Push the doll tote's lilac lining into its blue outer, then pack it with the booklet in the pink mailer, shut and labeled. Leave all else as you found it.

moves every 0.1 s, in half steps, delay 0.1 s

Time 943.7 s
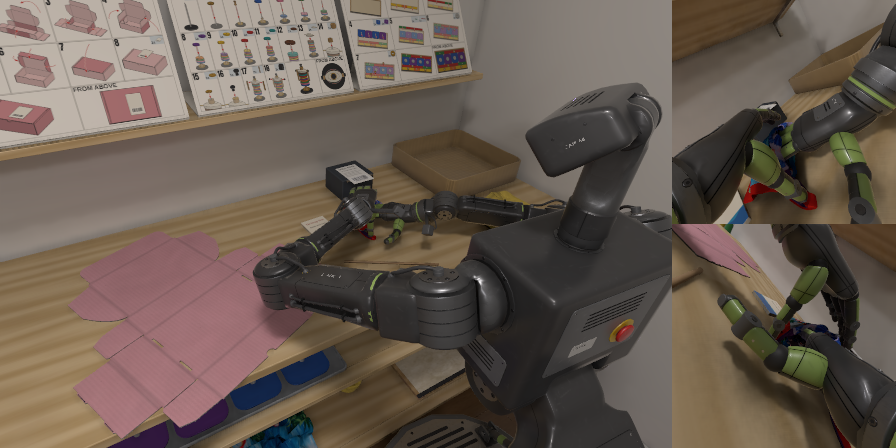C535 R536688505465592519412461528096t620535537i526642600m504649606r483645598l476537555e647651472 L530671506519588544493546411096t515513623i522382618m504378622r485369610l464381590e477638399

R489498499
R490498503
R490498503
R490498503
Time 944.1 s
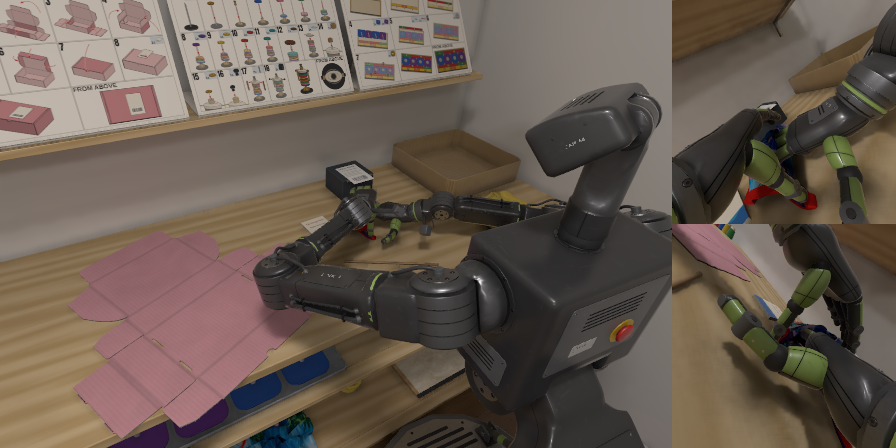C535 R533688505464591518412460526096t620535537i526642600m504649606r483645598l476537555e645651473 L530671506519588544493546411096t515513623i522382618m504378622r485369610l464381590e477638399

R490498503500498500500
R490498503
R490498503
R491498502
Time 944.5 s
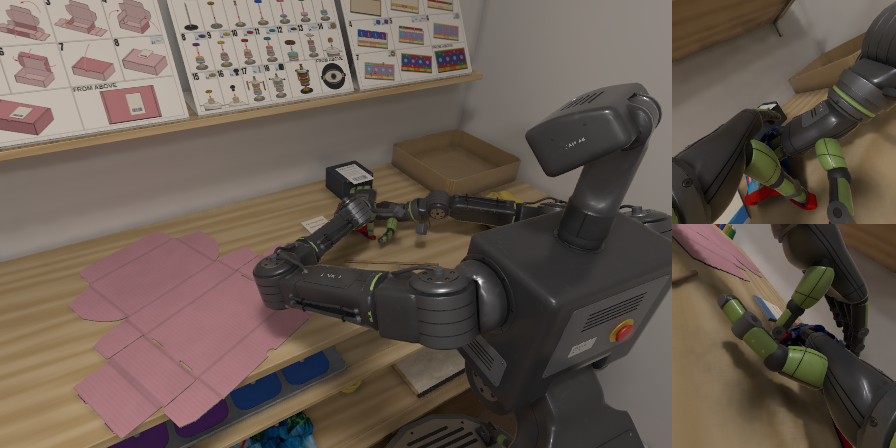C535 R531688506464591518412460525096t620535537i526642600m504649606r483645598l476537555e643650473 L530671506519588544493546411096t515513623i522382618m504378622r485369610l464381590e477638399

R493498501
R496498501
hold
R500498500
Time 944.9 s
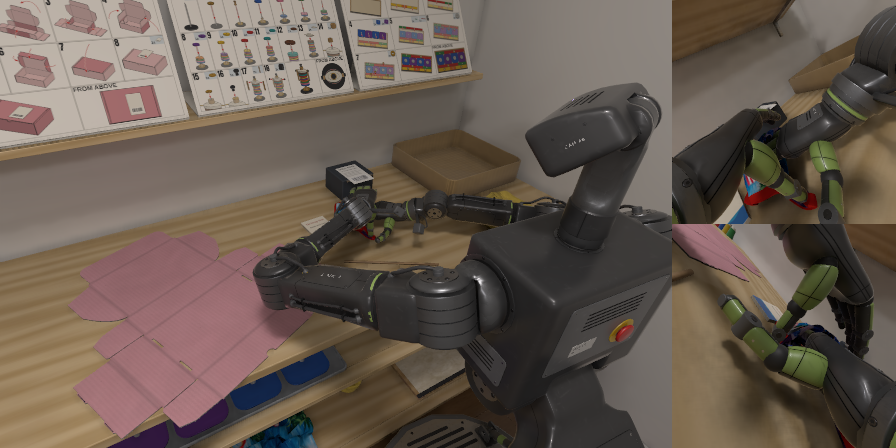C535 R529688507464591518412460525096t620535537i526642600m504649606r483645598l476537555e641650473 L530671506519588544493546411096t515513623i522382618m504378622r485369610l464381590e477638399

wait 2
R500498500
R498498501
R498500504500502500500
R498500507
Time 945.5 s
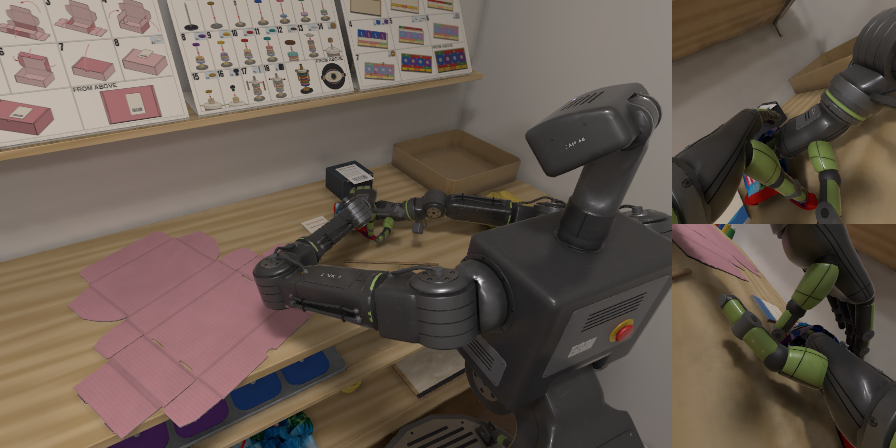C535 R529688507464591518412460525096t620535537i526642600m504649606r483645598l476537555e641650473 L530671506519588544493546411096t515513623i522382618m504378622r485369610l464381590e477638399

R498500507499504498500
R498498507
R497500505500504500500
R495498507500504500500
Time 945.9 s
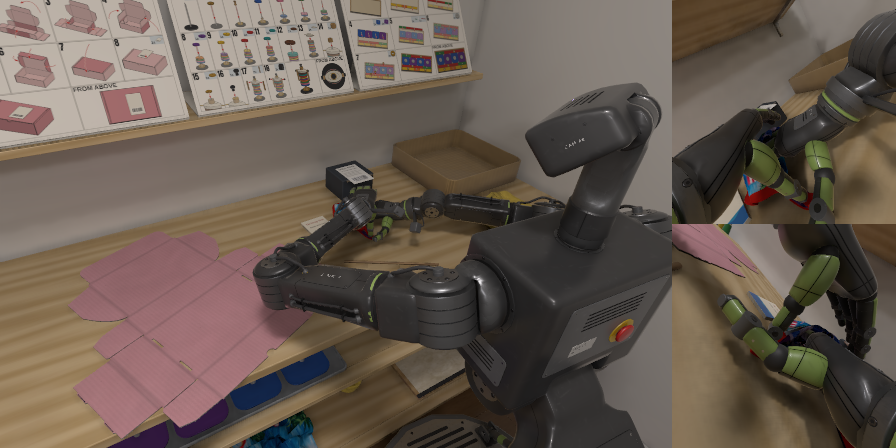C535 R529689509465592519412461527096t620535537i526641600m504649606r483645598l476537555e640650473 L530671506519588544493546411096t515513623i522382618m504378622r485369610l464381590e477638399

R496500508
R496498508499502498500
hold
R500498503500502500500
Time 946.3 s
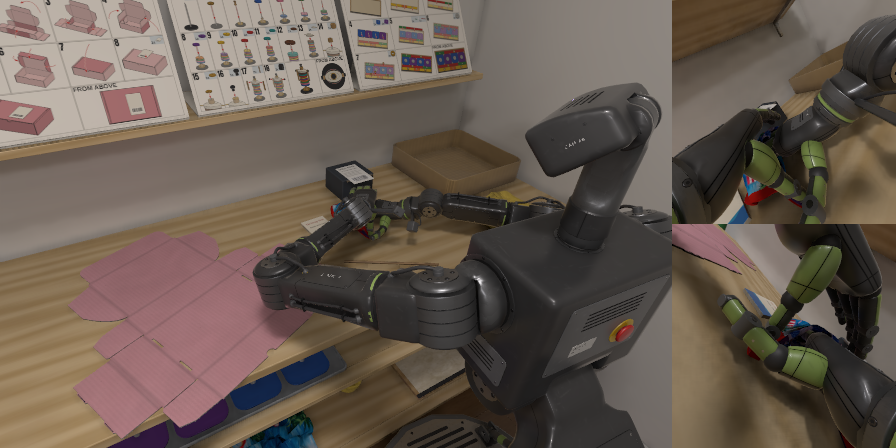C535 R527689510466592519412461529096t620535537i526641600m504649606r483645598l476537555e638650473 L530671506519588544493546411096t515512623i522382618m504378622r485369610l464381590e477638399

hold
L502508499
hold
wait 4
R502498499500502497500
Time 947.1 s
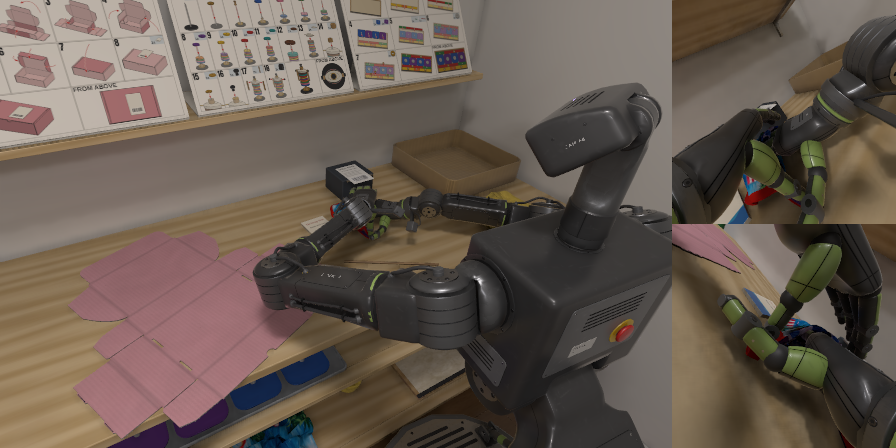C535 R528689511466592519413461530096t620535537i526641600m504649606r483645598l476537555e638650473 L530671506519588544493546411096t515512623i522382618m504378622r485369610l464381590e477638399

R502500499499502496500
R502500496496500495500
R505502496498500494500
R505502496498500494500
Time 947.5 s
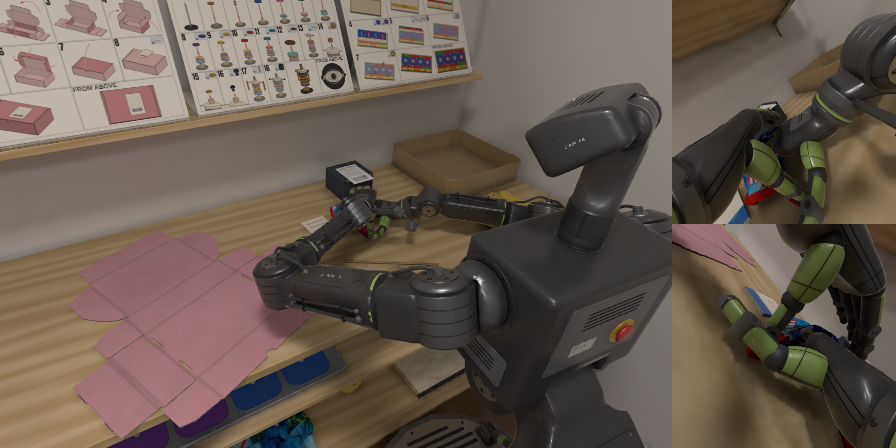C535 R528690510468593518412464530096t620535537i526641600m504649606r483645598l476537555e637649473 L530671506519588544493546411096t515512623i522382618m504378622r485369610l464381590e477638399

R505500496
hold
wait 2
L499502498
L497496500500500500500
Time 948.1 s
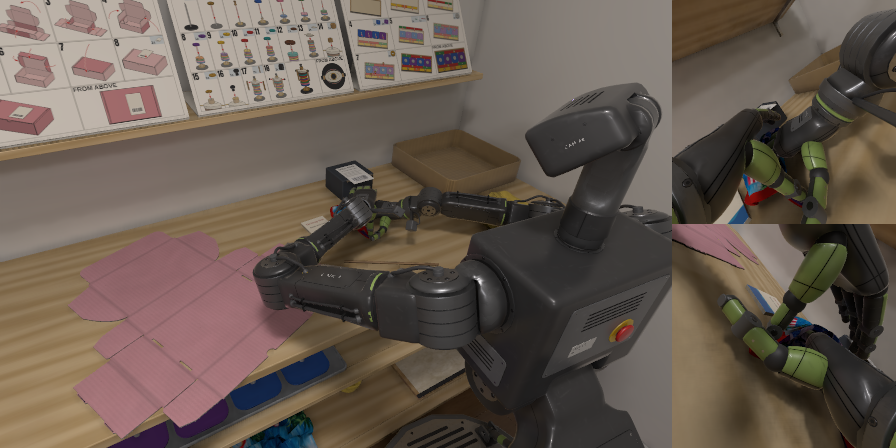C535 R529690510470594518411466531096t620535537i526642600m504649606r483645598l476537555e637649474 L530671506519588544493546411096t515512623i522382618m504378622r485369610l464381590e477638399

L493484501497500500500e494476502
L490472501496500498500
L490464501495500497500
L491464502493502498500
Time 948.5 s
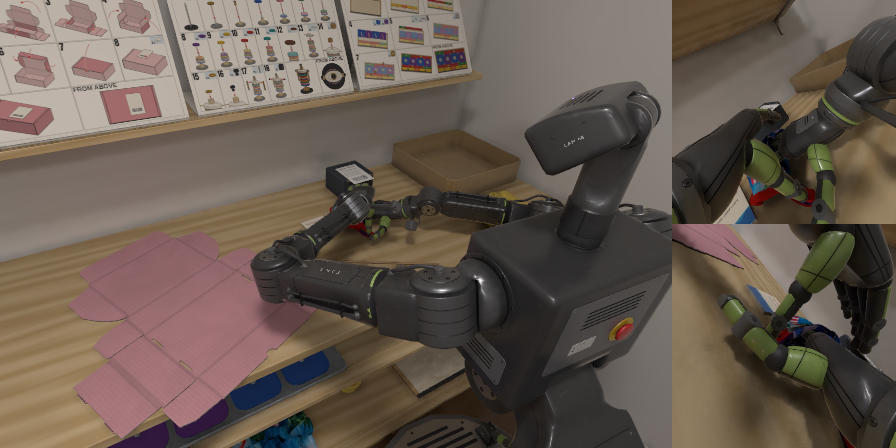C535 R529690510470594518411466531096t620535537i526642600m504649606r483645598l476537555e637649473 L528668506520589542493544410096t515512623i522382618m504378622r485369610l464381590e476633399

R503498497 L491464505492502499500
R505498496 L492468509490500501500
R507498496 L495470512488498502500
R509498498500500497500 L496472514487498503500
